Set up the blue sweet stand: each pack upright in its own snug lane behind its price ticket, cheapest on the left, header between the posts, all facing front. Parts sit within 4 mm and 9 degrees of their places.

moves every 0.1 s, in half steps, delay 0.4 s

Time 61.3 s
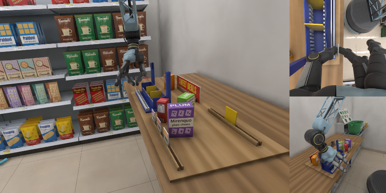C521 R482559465498590457402490482000t500489675i530596676m500509677r470598675e472418410

R501520502
R500526500
R500526500
R499516498
R499510498
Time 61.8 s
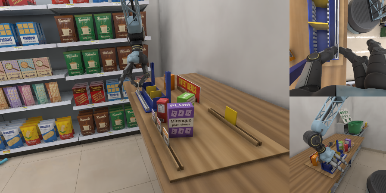C521 R485562466497591458402488482000t500489675i530596676m500509677r470598675e472423410

hold
hold
R500506500t500513494i500499500m500477489r500499500
R500502500t500505498m500492497
Rt500499500i500501500m500499500r500501500
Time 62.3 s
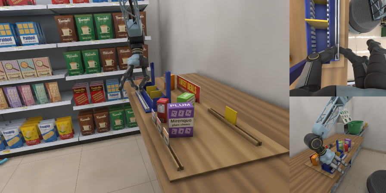C521 R485565466497591458402489482000t500490674i530596676m500509677r470598675e470427410

R499502498i500501500m500501500r500501500
Rt500499500
Rm500500499
Rt500498499m500501499
hold
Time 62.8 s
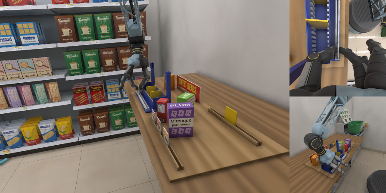C521 R486565466497591458402489482000t500489675i530595676m500510678r470597675e471427410

hold
R500494500t500499500
R500472500t500499501i500514492m500502501r500513492e507470503
R501448497t500498502i500517490r500519488e516444499
R506434480503502501500i500516490r500520487e537416483
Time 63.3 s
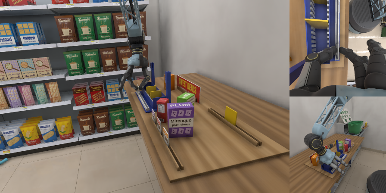C521 R485566466497591458402489482003t500486674i530596676m500512677r470598675e471427410

R510434456504502502500i500516489r500514489
R516442428507500503500t500499500i500513490m500501500r500508493
R519450407509500503500r500505495
R524456389509500503500i500503497
R526458378509500503500i500505496r500502498
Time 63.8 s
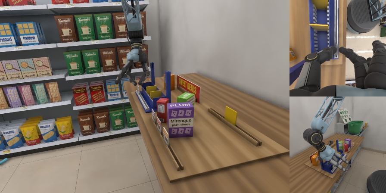C521 R485557465497591459402489482006t500484675i530611668m500514678r470615665e474416409

R526464371512500504500
R527468368512502504500i500503497
R529474367512502504500
R530476369512500504500e540430403
R530482366512500504500
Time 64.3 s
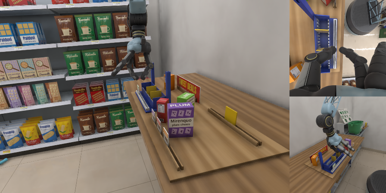C521 R490544441496594466402489481008t500483676i530622660m500515678r470624657e491389391

R530486366512500504500
R532494365512500504500
R533500367514500503500
R534508368514500503500
R532516372514500503500
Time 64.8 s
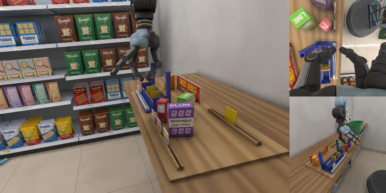C521 R498538407494597478403489480008t500483676i530624657m500515678r470624657e503369366

R534530378511502502500
R530544388511502502500
R523560414508500502500
R516568440506500501500
R509566470
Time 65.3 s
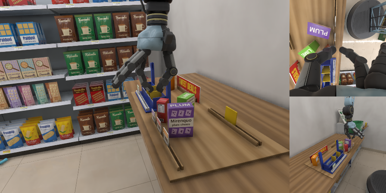C521 R506539372491599490403489478008t500483676i530624657m500515678r470624657e510362338

R504558488
R501536497
hold
hold
hold
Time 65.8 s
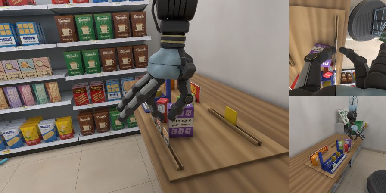C521 R511554352489599497403489478008t500483676i530624657m500515678r470624657e516374322

R498512501t500498500m500502500
R498524501t500495500m500505500
R498532501
R497530499
R499526498
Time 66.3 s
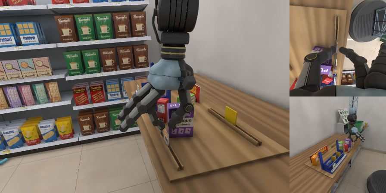C521 R511558352490599497403489478008t500483676i530624657m500515678r470624657e517378324

R500520500
hold
R500502500
hold
hold
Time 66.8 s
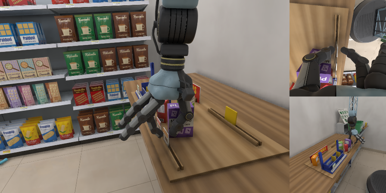C521 R511565352490599497403489478017t500479676i530624657m500519678r470624657e517384327

R500500500t500503500m500497500
Rt500504500m500495500
Rt500504500
Rt500504500m500495500
Rt500504500m500495500
Rt500504500m500495500
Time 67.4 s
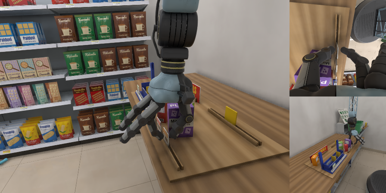C521 R511566352490599497403489478015t500480676i530624657m500518678r470624657e518385328

Rt500504500m500495500
Rt500504500m500495500
Rt500499500m500499500
Rt500506497i500497503m500489494r500498502
Rt500514493i500493506m500477488r500496504
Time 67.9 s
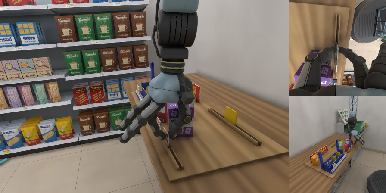C521 R511566352490599497403489478002t500485676i530624657m500511678r470624657e518385328

Rt500520490i500493506m500471483r500493506
R500490500i500492506r500492506
R500470500i500492506r500492506
R501444502i500492506r500492506
R499424503i500492505r500492505
R493414519i500492505r500492505
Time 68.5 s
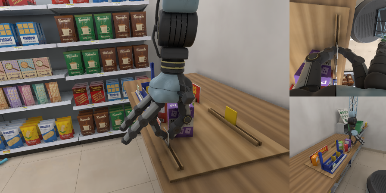C521 R511566352490599497403489478000t500487675i530619662m500507677r470621660e518385328

R484410549i500492505r500492505
R474426581500498500500i500492504r500492505
R467450607r500492504
R461478620i500496502r500492504e484492582
R462498622i500495502r500494503e485510588
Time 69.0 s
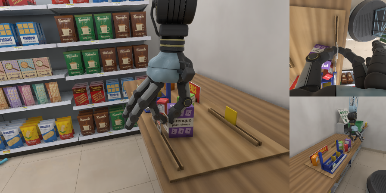C521 R510552353490599497403490478000t500488675i530607670m500508677r470608669e515371324

R461514620e486526590
R462524618e488538584
R464530614e485544584
R467538604e484548579
R472542589e485550569
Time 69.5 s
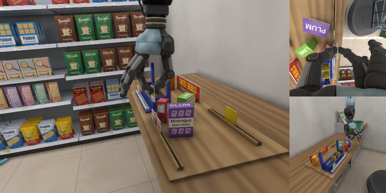C521 R502540380491599497403490477000t500488675i530598675m500508677r470597675e510363341

R477546572e487552558
R485546550e489546545
R492544531
R495534515
hold
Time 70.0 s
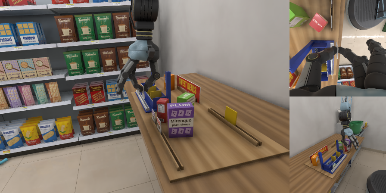C521 R493549408490599496403490478000t500488675i530595676m500508677r470595676e507375361

hold
hold
hold
R511504502
R519508504501502502500
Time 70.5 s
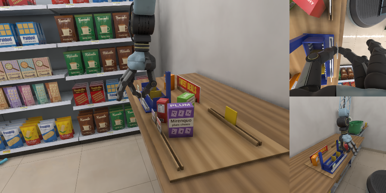C521 R491558416490599497403490478000t500488675i530595676m500508677r470595676e505385369

R525508505
R521508503
R512508504
R504512502
R501516502
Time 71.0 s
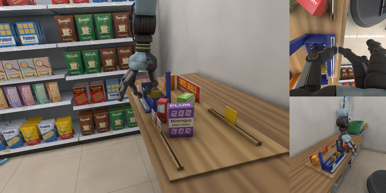C521 R493559416490599497403490478000t500488675i530595676m500508677r470595676e506386367

R500520500
R499526498
R499526498
R500518500
hold
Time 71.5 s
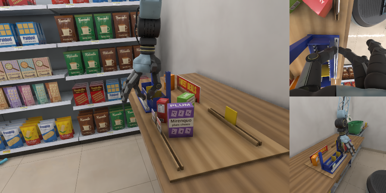C521 R496562417490599497403489478000t500488675i530595676m500508677r470595676e508391365

hold
R500506500t500509497m500485494
R499502498t500499500m500499500
Rm500500501
Rt500499500m500500499
R498502501m500500499
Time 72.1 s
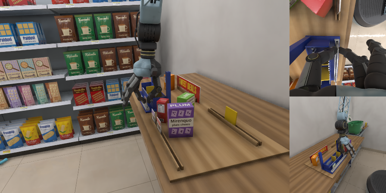C521 R496565417490599497403489478000t500489674i530595676m500508677r470595676e508394366

Rt500499500m500500499
R500498500t500498499m500500499
Rm500500499
hold
R500496500
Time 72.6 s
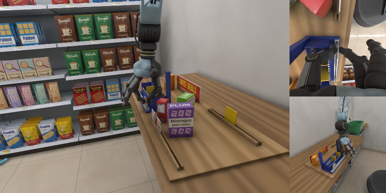C521 R496566417490599497403489478001t500487675i530595676m500511677r470595676e508394366

R500474500
R500446500t500499501i500514493m500503501r500514492
R501420497t500496502i500530481r500530481
R502412489496500500500t500500501i500524485m500497499r500524484
R511426455486500497500t500498501i500516488m500503501r500516488
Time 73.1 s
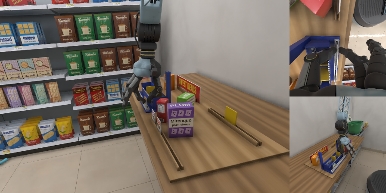C521 R496565417490599497403489478003t500485674i530595676m500511676r470595676e508394366

R519452419476500496500t500500501
R524482394470500493500
R528504384467500493500
R525522391467500493500
R524532401470500493500
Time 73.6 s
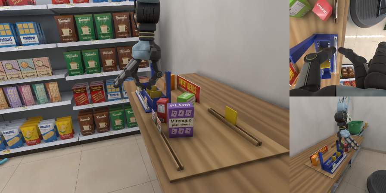C521 R497547413491599494403490479005t500483675i530622659m500511677r470620661e507377362

R520540416472500494500
R515546431478498495500
R510546453485498495500
R506544472491500497500
R502526489
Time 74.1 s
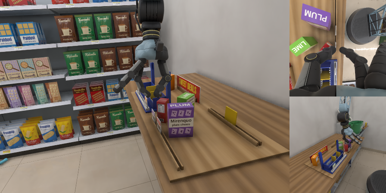C521 R503548386496595468402490481009t500483676i530623658m500515678r470625657e506375363

R501510497
hold
hold
hold
hold
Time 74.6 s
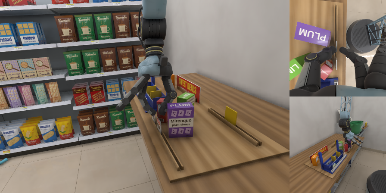C521 R506558374499590457402490482009t500483676i530623658m500515678r470625657e506386368

R500512500t500496500m500504500
R499524498
R499532498t500496500
R500530500
R500526500
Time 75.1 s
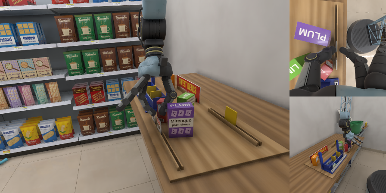C521 R506558374499590457402491482009t500483676i530623658m500515678r470625657e506386368

R499520498
R502512499
hold
R500500500
hold
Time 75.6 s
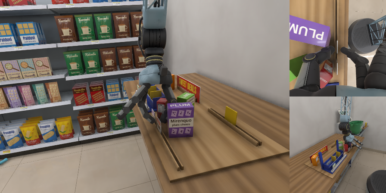C521 R506566374499590457402490482017t500478676i530623658m500519678r470625657e506393369

Rt500502500m500499500
Rt500505500m500496500
Rt500505500
Rt500505500m500495500
Rt500505500m500495500
Rt500505500m500495500
Rt500505500m500495500
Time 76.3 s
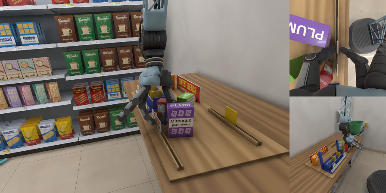C521 R506567374499590457402491482013t500481676i530623658m500517678r470625657e506394369

Rt500505500m500495500
Rt500503499i500501499m500495498
Rt500510495i500498501m500484492r500497503
Rt500517491i500495505m500473485r500493506
Rt500519490i500492506m500471483r500491508
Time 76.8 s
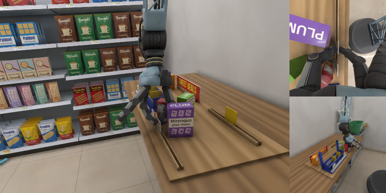C521 R506567374499590457402491482001t500487676i530623658m500511678r470625657e506394369

R500496500t500519490i500493506m500470483r500492506
R500482500i500492506r500492506
R499464503i500492505r500493505e495464503
R497442509i500493505
R491428523
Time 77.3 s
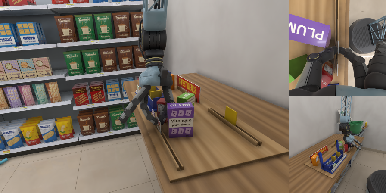C521 R506567374499590457402491482000t500489675i530615665m500509677r470618663e506394369

R486426552i500496502r500501499
R477432579i500501499
R469446603i500501499
R466462613i500498501
R466478617
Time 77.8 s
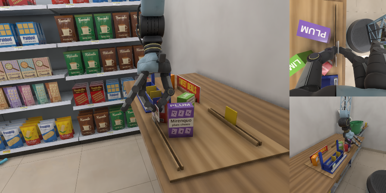C521 R505554377500591457402491482000t500489675i530606671m500509677r470606672e505383369

R464490618
R464500621i500497502
R464508621
R467516619
R465522615i500500499
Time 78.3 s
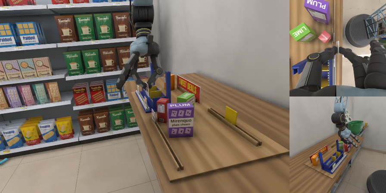C521 R497543405499590457402491482000t500489675i530603673m500509677r470603674e498378379

R467528607
R470532598i500500499
R477538579i500496502
R481540562i500494503
R487542539
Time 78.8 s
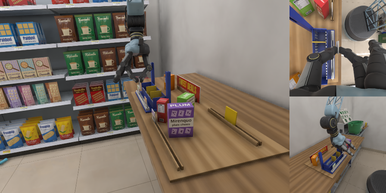C521 R488546436499590457402490482000t500489675i530600674m500509677r470603674e489390395

R492540522
R500526507
R501508502
hold
hold
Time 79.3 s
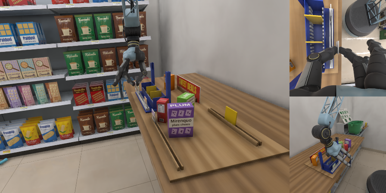C521 R482556453499590457402490482000t500489675i530596676m500509677r470603674e479407405

R511504502499500503500
R521506503
R528508503499500506500
R525506505
R516508502
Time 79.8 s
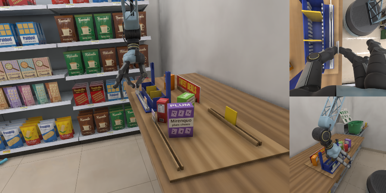C521 R482558454499590457402491482000t500489675i530595676m500509677r470603674e478410406

R506510501
R501514502
R498520501
R499526498
R499526498
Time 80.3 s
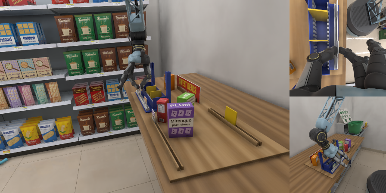C521 R488560455496590456402487482000t500489675i530595676m500509677r470603674e479415405

R500516500
R500508500
hold
hold
R499504498t500509496m500484493r500503498
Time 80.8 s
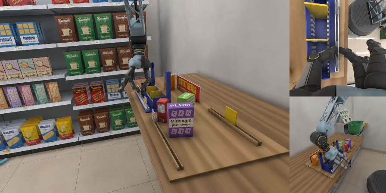C521 R488565455497590456402488482000t500490675i530595676m500509677r470603674e478420405

R499502498t500499500m500499500r500501500
Rm500501500
hold
Rt500499500r500501500
Ri500502499m500500499
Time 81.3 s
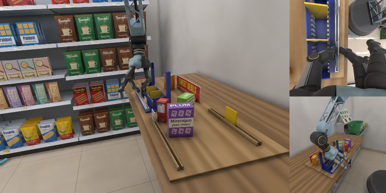C521 R488565455497590456402488482000t500489675i530595676m500510677r470602674e478420405

Rt500497500i500505497m500502500r500503498
Rt500497500m500502500r500503498
R500498500
R500494500i500509496r500509494
R500474500i500508496
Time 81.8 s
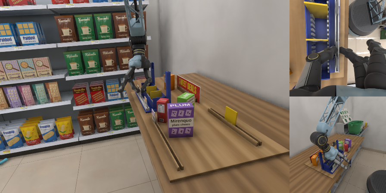C521 R488566455497590457402488482002t500487675i530596676m500512677r470603673e478420405

R502448499500498500500i500511493r500508495e508448502
R516422495502490496500t500499500i500513491m500501500r500506496
R532412484505480492500i500513490r500506495
R560416471506462487500i500510492r500507495
R580428462505446482500t500499501i500507495r500506495
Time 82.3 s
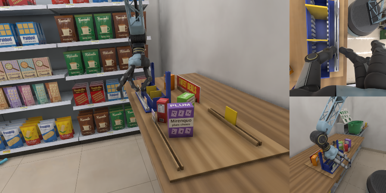C521 R488562455497590457402488482006t500485675i530607670m500514678r470609670e478418405

R592444458501436480500r500507494
R592456455498432482500i500502498r500505496
R590466451494430487500i500501499r500504497
R588472448492430491500r500505496
R582478442490432495500r500505496
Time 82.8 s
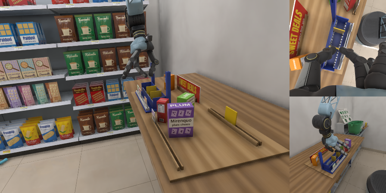C521 R502542448520591463412499452008t500483676i530623658m500514678r470615665e483392402

R575482440489432498500r500505496
R571486433488432500500r500505495
R565488427488432503500
R560490423486432504500r500504496
R556492424485432507500
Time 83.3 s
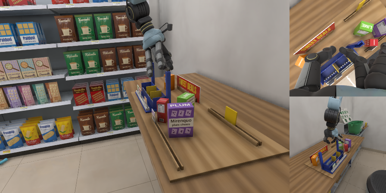C521 R525534435546587479457501410008t500483676i530625657m500514678r470620661e484374396

R552496426483434511500
R551498427482434512500
R549500433480434510500
R547502436479436511500
R546508442477436512500r500505496
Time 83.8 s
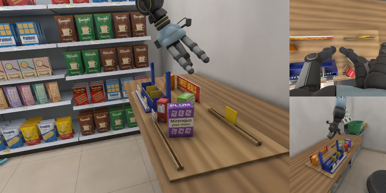C521 R541532417549587498519488402008t500483676i530625657m500515678r470621660e491363384

R546508449475436513500
R544512450476438515500r500503497
R543514453475438516500
R541520452475438516500
R538524456476438515500
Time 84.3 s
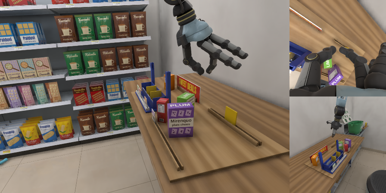C521 R553533400537593507571476434008t500483676i530625657m500515678r470623658e495360375

R533532455479440516500
R530538457482444516500
R524552463487452513500
R515564471492464510500
R506564484496480505500
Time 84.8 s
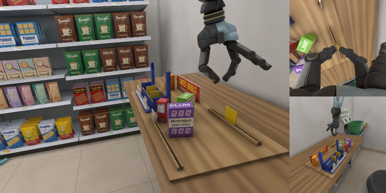C521 R563538388520598502597480489008t500483676i530625657m500515678r470625657e495367380

R503552493
R498530501500500500500
R498512501
R500500500
hold
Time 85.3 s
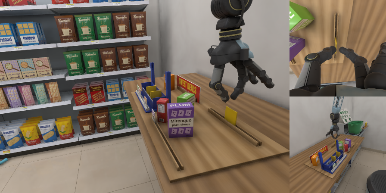C521 R568552380510599498597491523008t500483676i530625657m500515678r470625657e502383375

hold
hold
R499508498t500496500m500504501
R498516497t500495500m500506501
R498522497m500505500
R499522498
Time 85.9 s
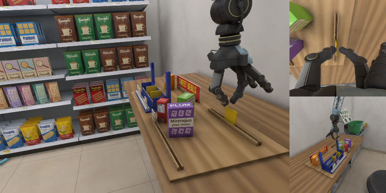C521 R568555380510599498597491523008t500483676i530625657m500515678r470625657e502387375

R499520498
R500518500
R500514500
R500512500
hold
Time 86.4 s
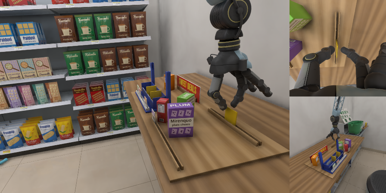C521 R567559380510599498597491523018t500479676i530625657m500520678r470625657e503390374

hold
hold
Rt500504500m500497500
Rt500506500m500495500
hold
